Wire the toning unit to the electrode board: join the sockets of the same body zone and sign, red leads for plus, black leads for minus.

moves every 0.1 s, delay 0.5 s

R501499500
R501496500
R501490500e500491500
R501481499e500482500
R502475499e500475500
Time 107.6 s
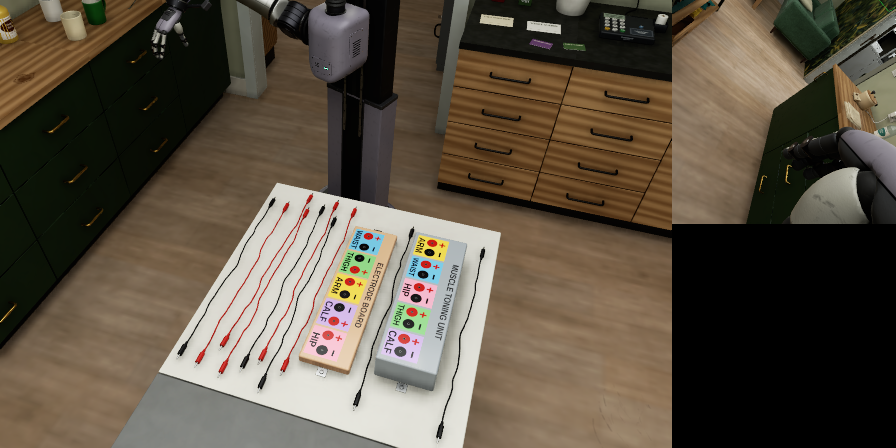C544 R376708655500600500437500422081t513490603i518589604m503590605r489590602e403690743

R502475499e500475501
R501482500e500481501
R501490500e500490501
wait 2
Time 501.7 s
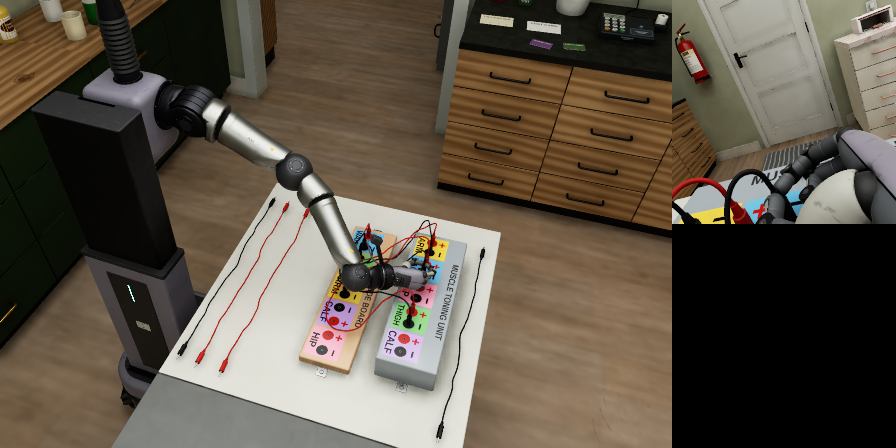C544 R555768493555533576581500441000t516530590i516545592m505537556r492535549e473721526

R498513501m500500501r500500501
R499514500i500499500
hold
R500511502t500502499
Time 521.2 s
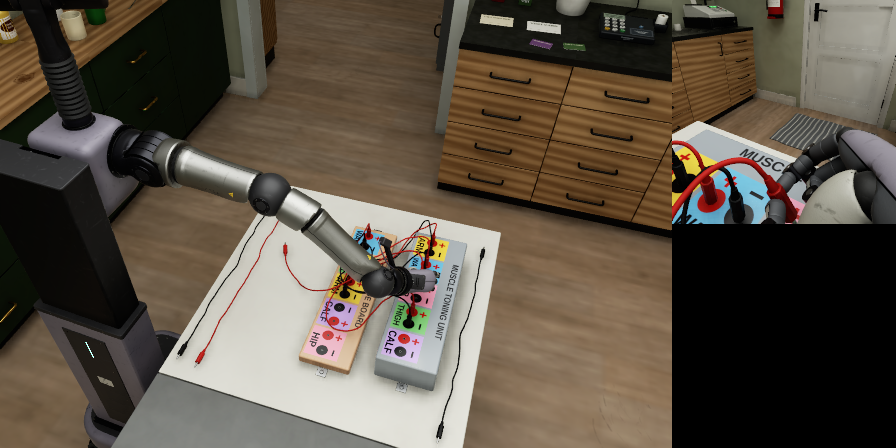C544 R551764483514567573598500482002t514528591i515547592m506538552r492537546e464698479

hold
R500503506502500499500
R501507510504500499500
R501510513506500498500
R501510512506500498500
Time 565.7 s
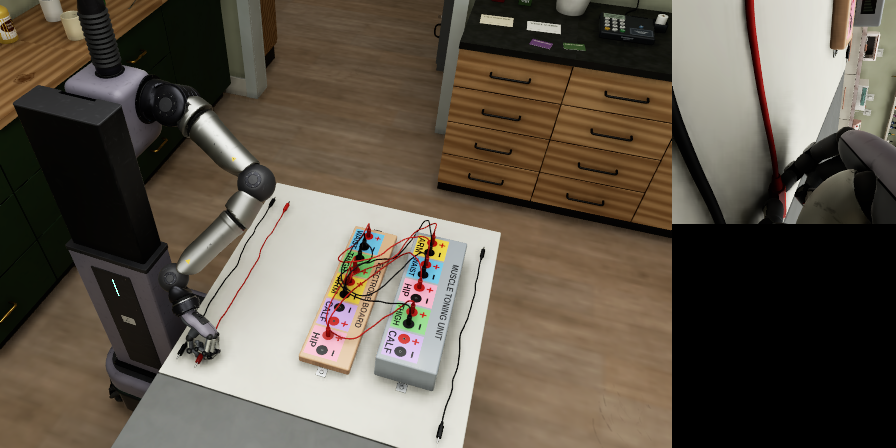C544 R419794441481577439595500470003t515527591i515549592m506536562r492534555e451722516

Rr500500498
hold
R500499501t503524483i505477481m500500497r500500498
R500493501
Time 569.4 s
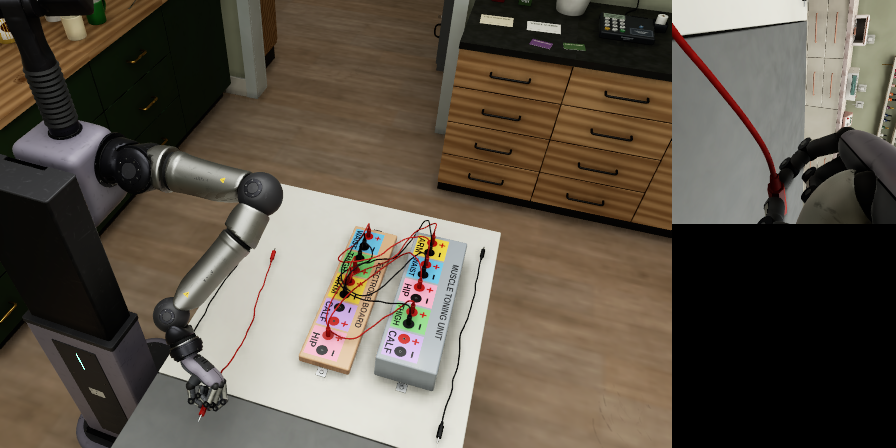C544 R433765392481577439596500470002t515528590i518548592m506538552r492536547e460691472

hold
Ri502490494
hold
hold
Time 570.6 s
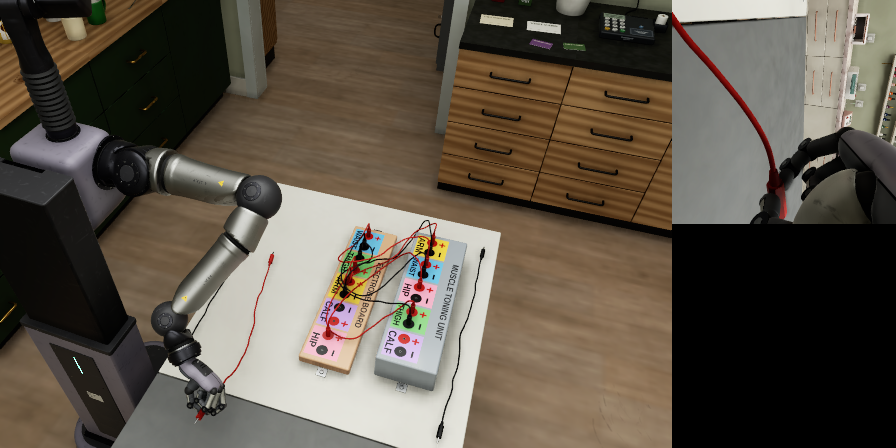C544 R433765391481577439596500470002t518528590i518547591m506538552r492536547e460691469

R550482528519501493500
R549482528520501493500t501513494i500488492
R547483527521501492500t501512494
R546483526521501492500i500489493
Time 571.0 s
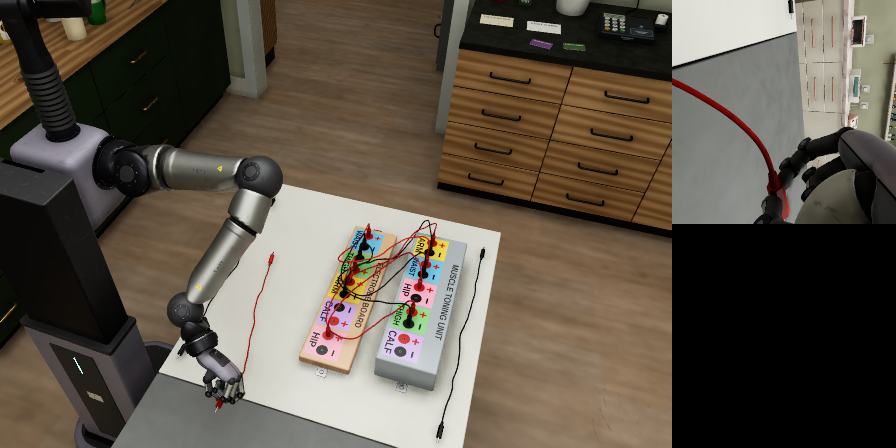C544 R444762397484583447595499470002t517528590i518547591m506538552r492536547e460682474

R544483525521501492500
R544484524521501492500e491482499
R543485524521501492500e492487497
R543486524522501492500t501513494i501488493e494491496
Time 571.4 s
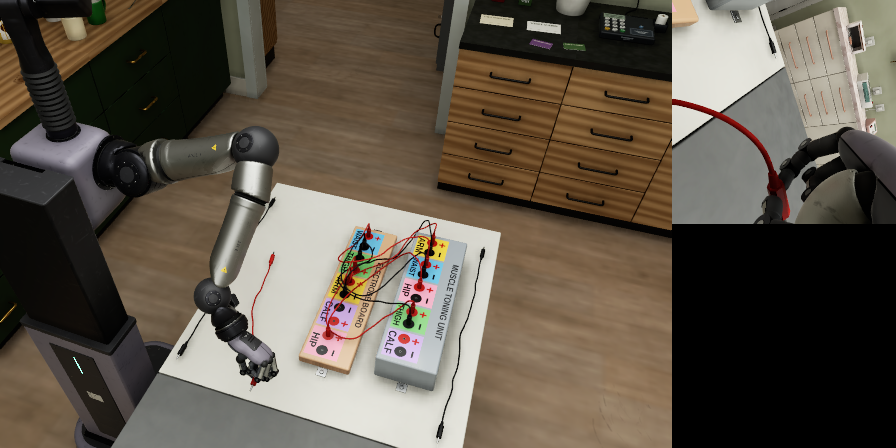C544 R461757406490593466595498468002t517528590i517547591m506538552r492536547e459670480

R543487524522502492500t501512494
R543487525522502492500t501514493i502487492
R543489525522501492500t501517491i503485490
R544490525521501492500t501514493i503487492
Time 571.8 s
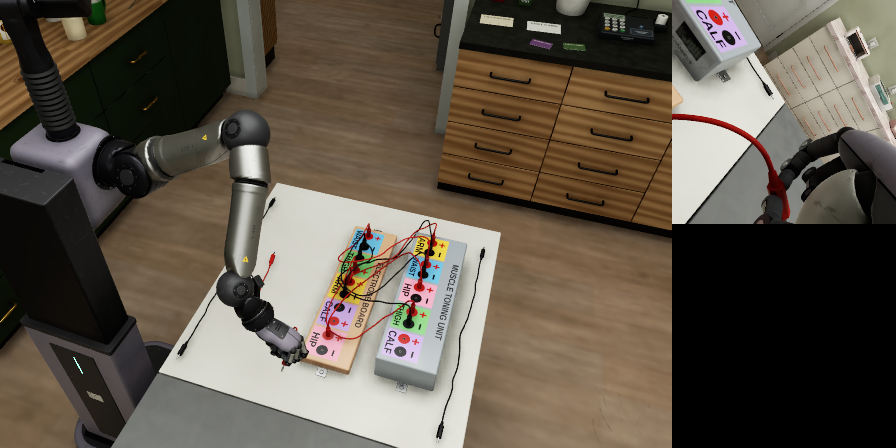C544 R476752415499599489594497467002t517528590i517547591m506538552r492536547e455661481

R545492525521501492500t501516491i503485490
R546494526521502492500t501519489i504483488
R547497527521501492500t502521486i505481485
R548499528521501492500t502523484i505479483e506519488
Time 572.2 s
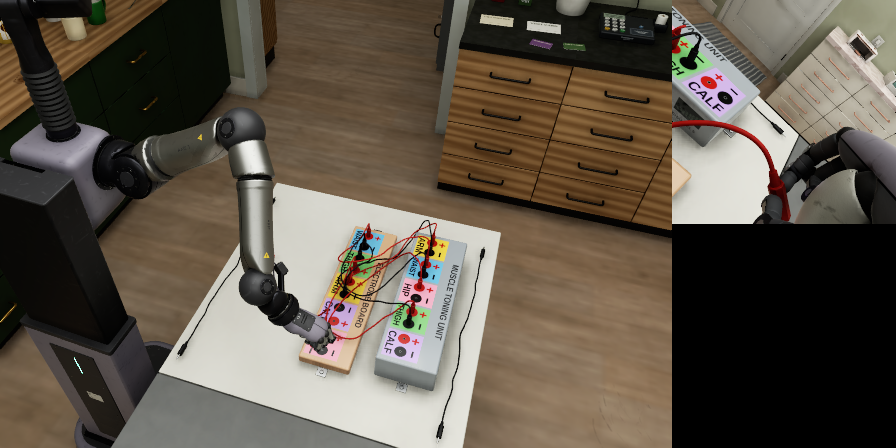C544 R491748423507599513593498464002t517528590i515547591m506538552r492536547e453659480

R550504527520501492500i506478482e509526488
R551509527520501492500
R550518523518502493500
R547527519517502493500
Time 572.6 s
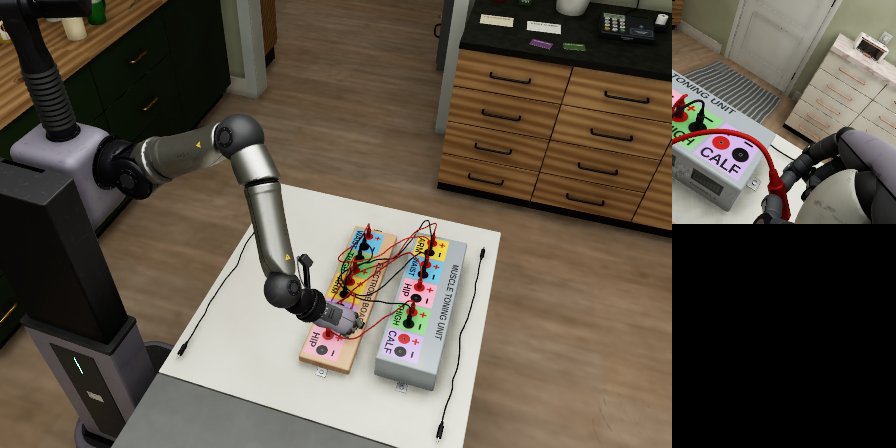C544 R506746432516592536593498463001t517529590i516547591m506538552r492536547e452660476

R539534511514502494500
R530537505511501495500
R520534502507500497500
R512528501
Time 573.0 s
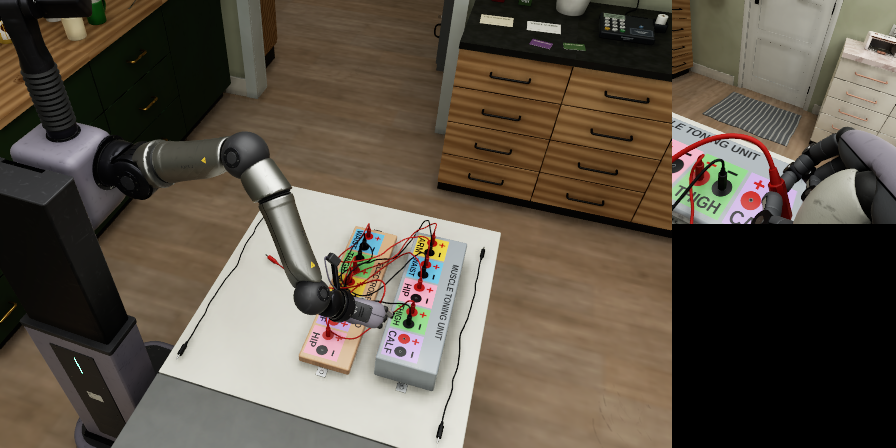C544 R523747441524580555592499462000t518530590i515547591m506538552r492536547e455667472

R506517501t499521486i505479483
Rt498517490i504483487m500500499r500501499
Rt498512493i503486490
Rt498509495i503489493
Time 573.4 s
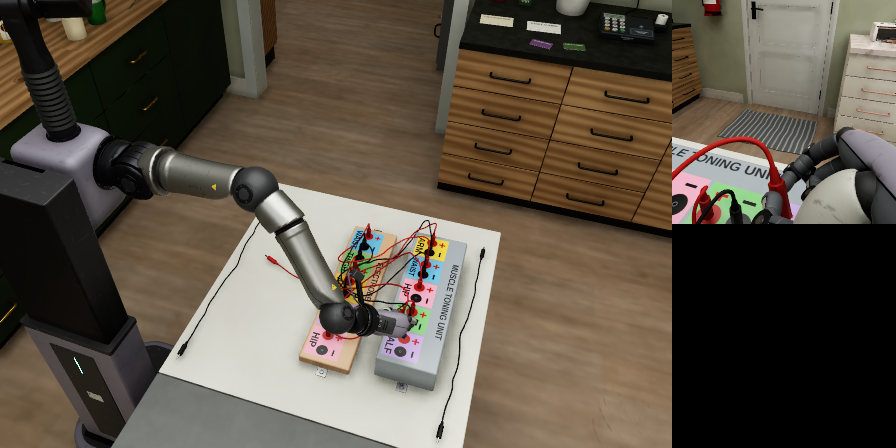C544 R536758445529569567592500460000t518530590i515547591m506538552r492536547e458684467

hold
hold
hold
hold
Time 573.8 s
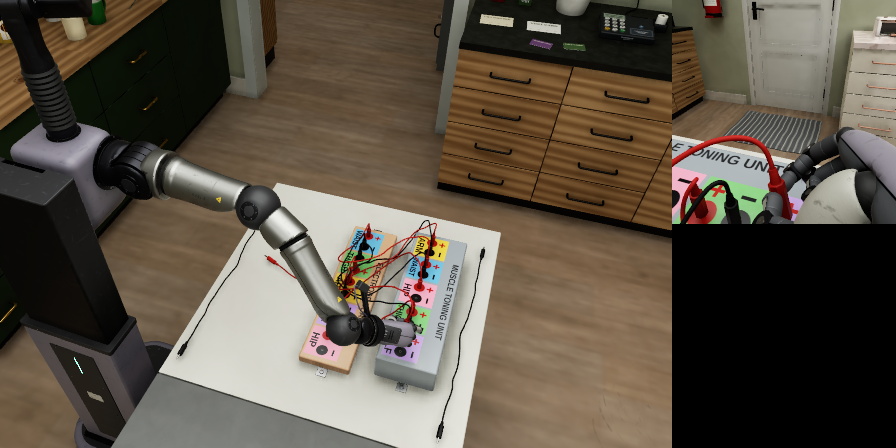C544 R538763445529567568592500461000t517530590i515547591m506538552r492536546e459696467

R502503504
R504507507
R505511509
R505511508
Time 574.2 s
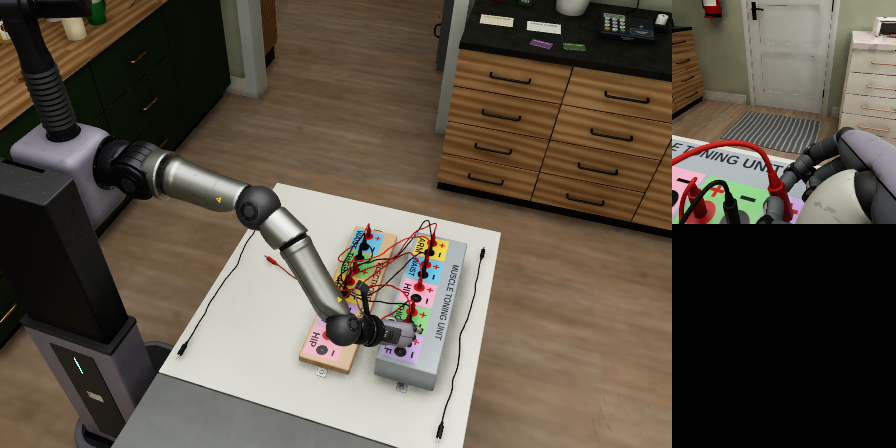C544 R538763445529567568592500460002t516528590i515547591m506538552r492537546e459696467

R503509506
R501507503
R500504502
hold
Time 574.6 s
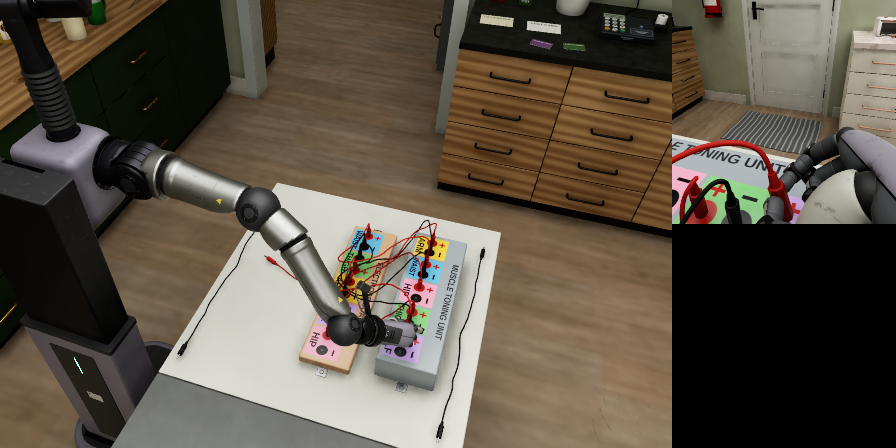C544 R539765446529567568592500461002t516528590i515547591m506538552r492537546e459697467

hold
hold
R499495501
R499492501
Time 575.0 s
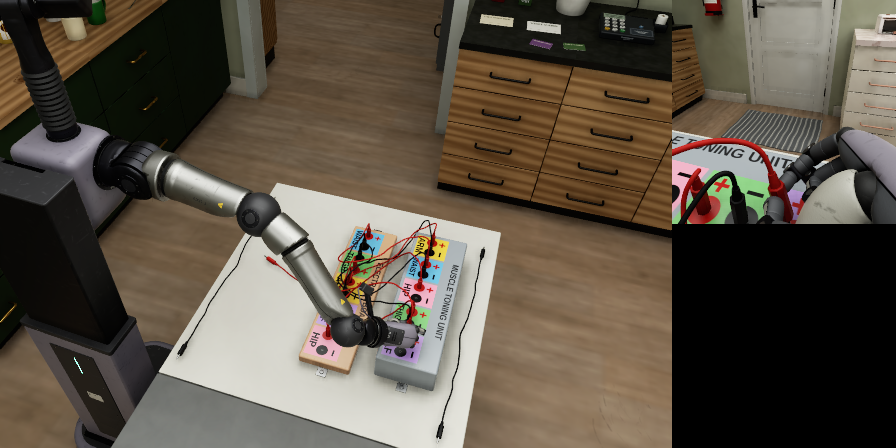C544 R541768447529567568592500461002t516528590i515547591m506538552r492537546e459701467

R499491501
hold
hold
hold
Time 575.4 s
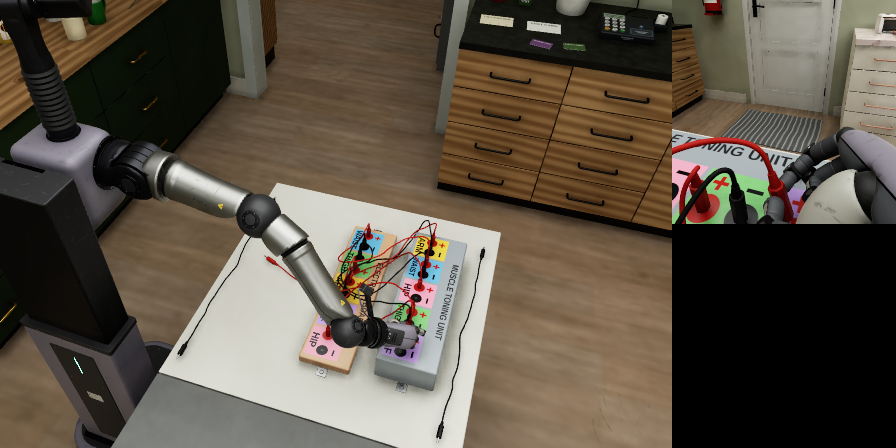C544 R541769447529567568592500460002t515528590i515547591m506538552r492537546e459702467

hold
hold
Re500501500
R499498501e500500500
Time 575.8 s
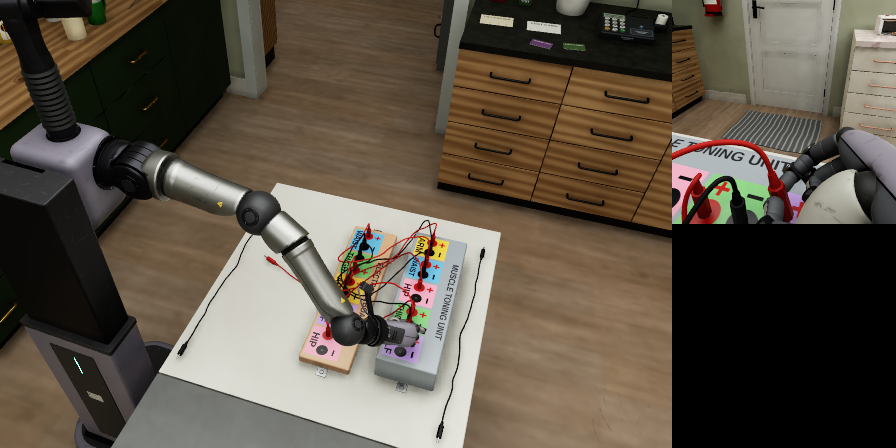C544 R541767447529567568592500460002t515528590i515547591m506538552r492537546e459700467

Re501501500
Re501501501
hold
hold
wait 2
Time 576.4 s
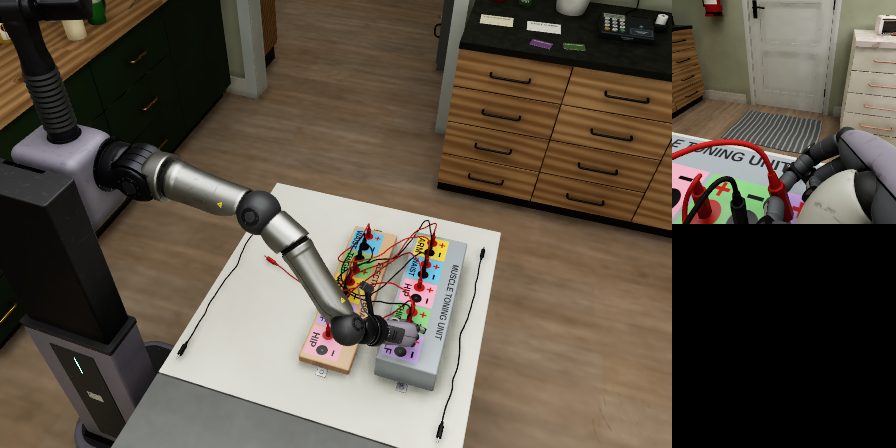C544 R541767447529567568592500460002t515528590i515547591m506538552r492537546e459699467

hold
hold
hold
hold
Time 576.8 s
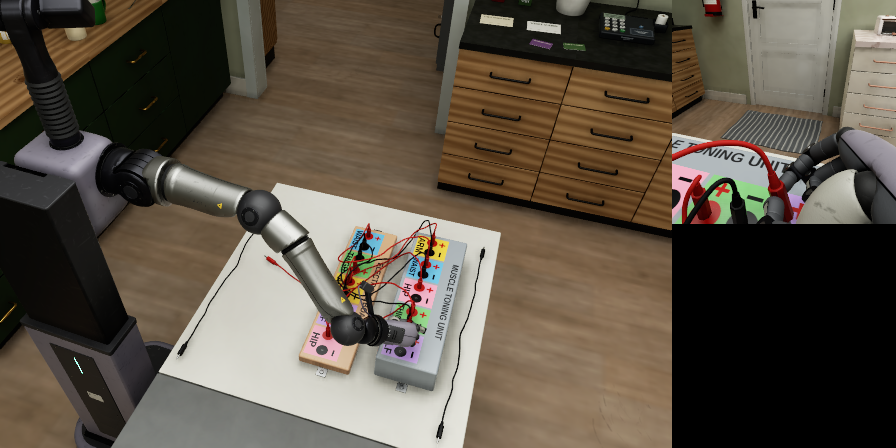C544 R541766447529567568592500460002t515528590i515547591m506538552r492537546e459699467

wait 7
R499501502501500498500
R500503502503500497500
R500505502504500496500
R499505501504500497500
hold
Rt499511495i502488492m500500501r500500501
hold
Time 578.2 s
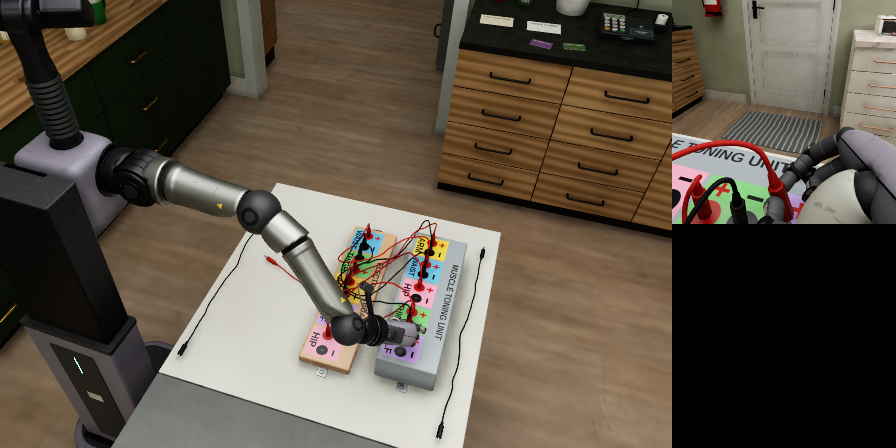C544 R541767447530567568592500460002t515528590i515547591m506538552r492537546e459699467

hold
hold
hold
hold
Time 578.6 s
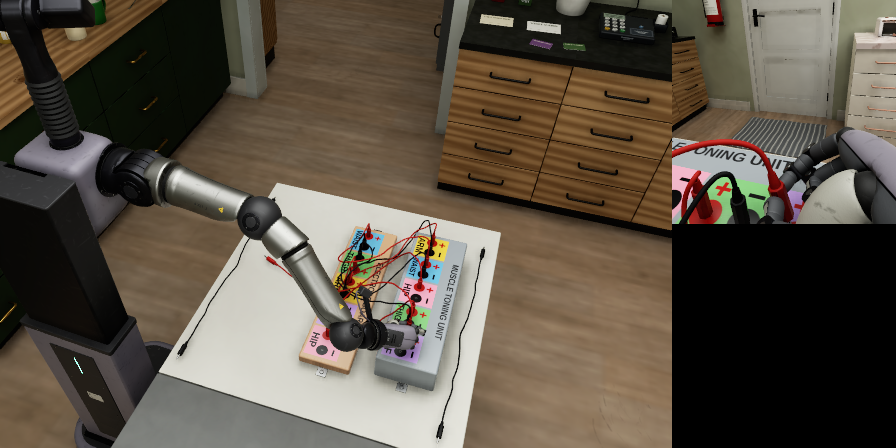C544 R541768447532563571592498461002t515528590i515547591m506538552r492537546e459703467

R495500501t504510496i500489492
R491500501
R489500501
R490500501
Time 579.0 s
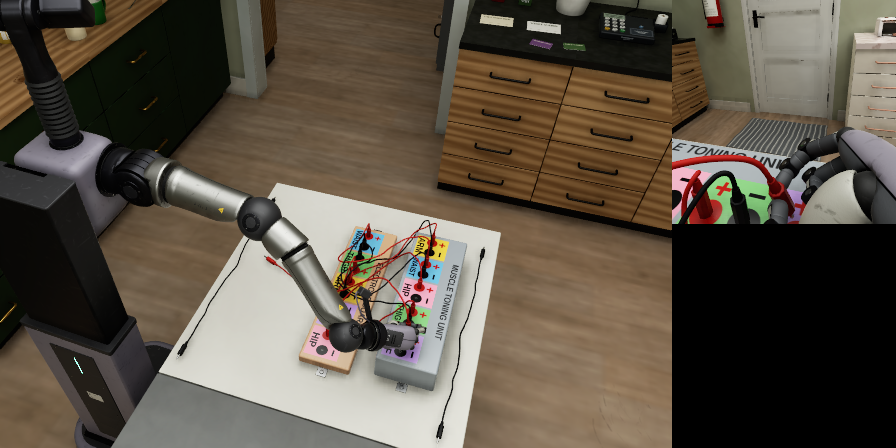C544 R541768447532563571592498460001t512529590i518547592m506538552r492537547e459704467

hold
hold
R498499502
hold
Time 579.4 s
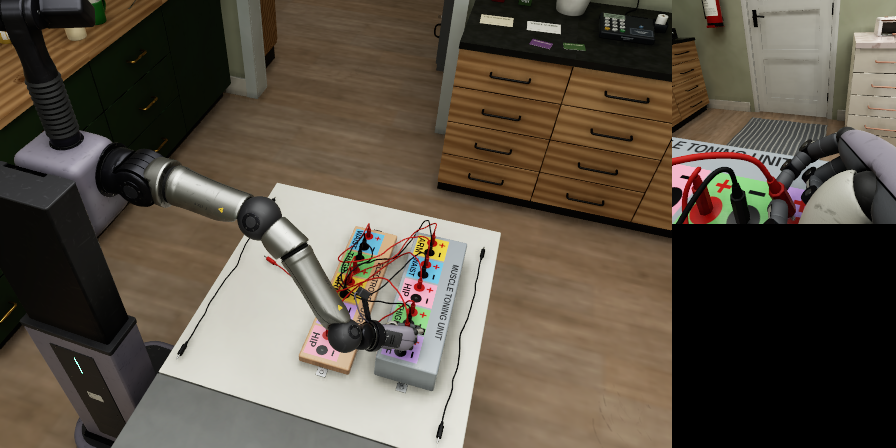C544 R540769447532563571592498460001t513529590i517547592m506538552r492537547e459703467

hold
hold
R501498501
R502497501
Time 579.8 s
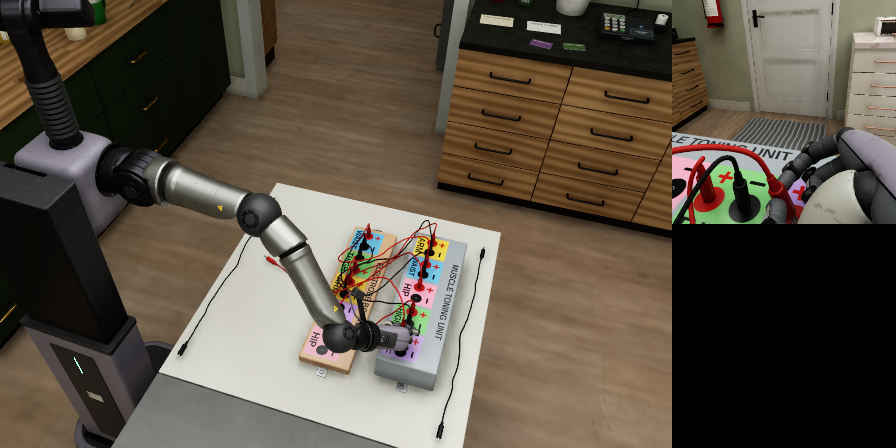C544 R538769447532563571592498460001t513529590i516547592m506538552r492537547e459701467

R502500501
R501503500
hold
hold
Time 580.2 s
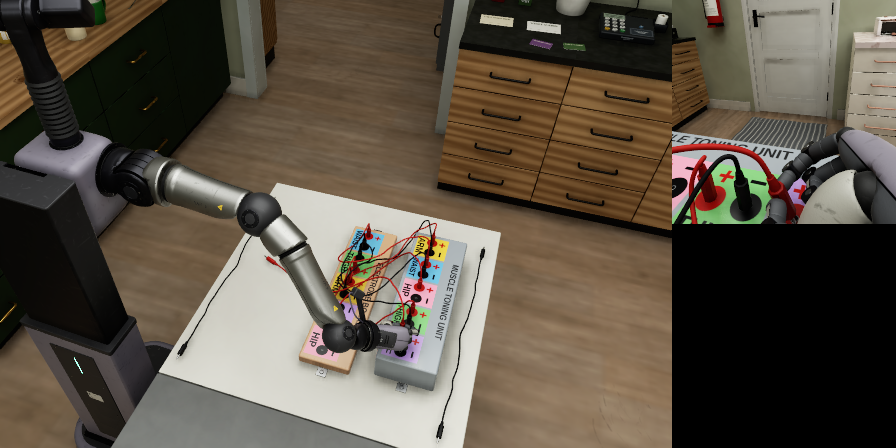C544 R537769447532563571592498460001t513529590i516547592m506538552r492537547e459701467

R499500501t504510496
hold
hold
hold
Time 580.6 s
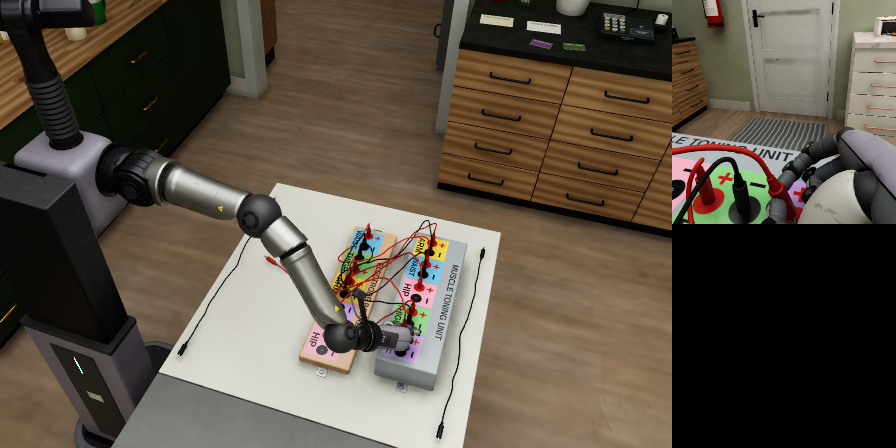C544 R538769447532563571592498460001t513529590i516547592m506538552r492537547e459702467

hold
R499499501
hold
hold
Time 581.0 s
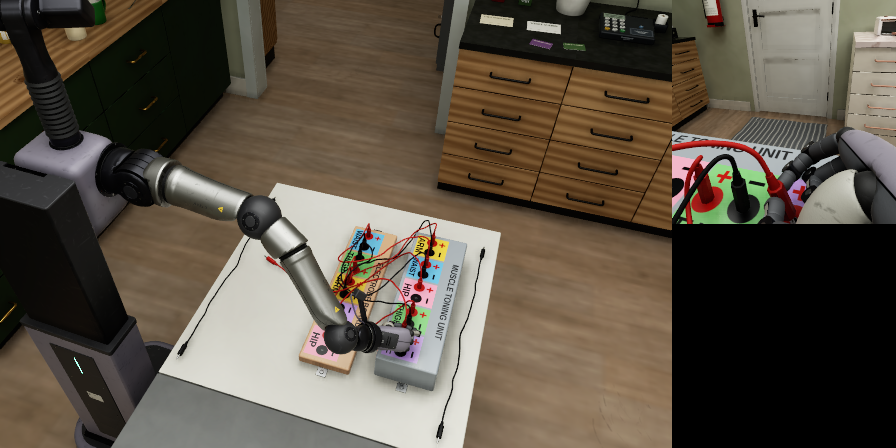C544 R538770447532563571592498460001t515528590i516547591m506538552r492537547e459703467

hold
hold
hold
R501499501
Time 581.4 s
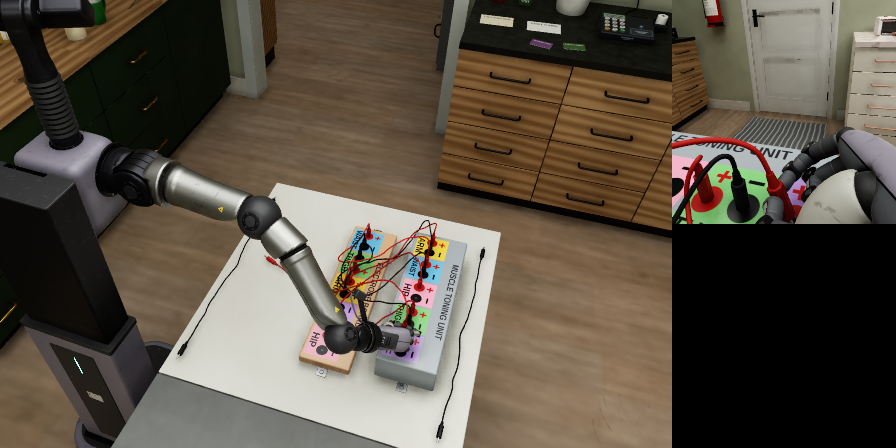C544 R538770447532563571592498460002t516528590i516547591m506538552r492537547e459703467

R503499501
R504499500
R504499500
hold
R501499501
hold
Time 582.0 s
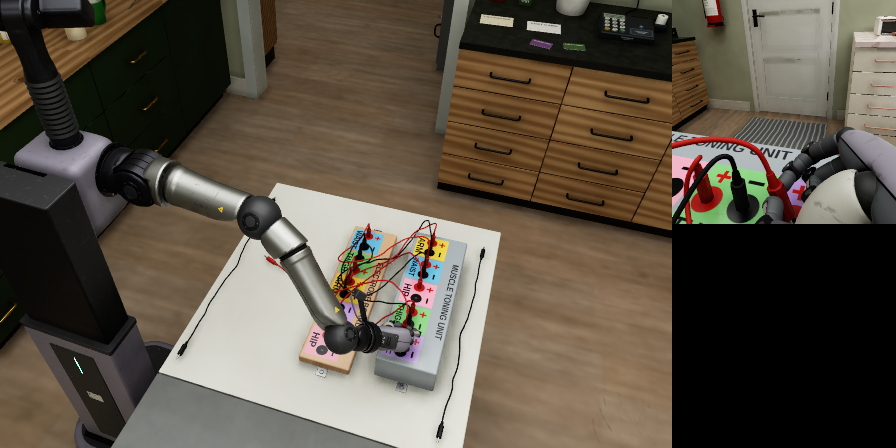C544 R538770447532563571592498460002t516528590i516547591m506538552r492537547e459703467

hold
hold
R499499501
R499500501
